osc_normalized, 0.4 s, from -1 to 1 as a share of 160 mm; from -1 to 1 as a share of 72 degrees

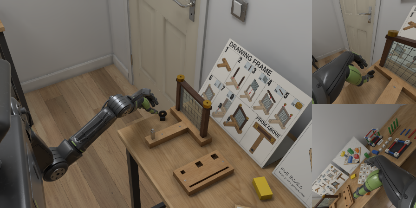R 470 -268 349, 46 81 -37, 78 -57 -27, 96, tips 15 -12 123, 21 106 124, 4 106 125, -13 107 122, -28 104 102. L 529 454 79, 62 -5 -79, -23 -97 -12, 26, tips 15 -26 124, 23 -67 125, 6 -68 125, -10 -40 66, -21 -39 60. Base. Camera 199 -535 1052, 24 70 -68, 94 -33 -1

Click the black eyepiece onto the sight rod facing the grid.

[0.001, 0.002, 0.000, 0.000, 0.000, 0.000, -1.00, 0.000, 0.000, 0.000, 0.000, 0.000, 0.000, 0.000, 0.000, 0.000, 0.000, 0.000, 0.000, 0.000, 0.000, 0.000, 0.063, -0.003, -0.116, 0.001, -0.004, 0.036, 0.45, 0.000, 0.000, 0.000, 0.000, 0.000, 0.000, 0.000, 0.000, 0.000, 0.000, 0.000, 0.000, 0.000, 0.000, 0.000, 0.000, 0.000, 0.000]
